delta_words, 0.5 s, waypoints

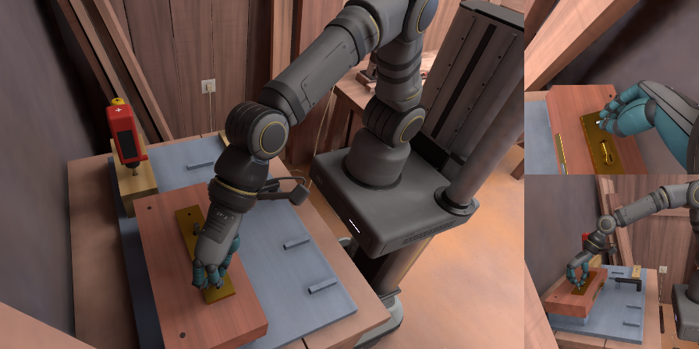R -33 434 238, 0 100 0, -51 0 -86, 2, tips 12 32 104, 20 44 105, 5 47 105. Base. Camera 1420, 5 69 72, 100 -7 0

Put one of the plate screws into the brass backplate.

R down 8 away 1 tipleft 1 close 2t500503499i500499500m500499500 B500500500
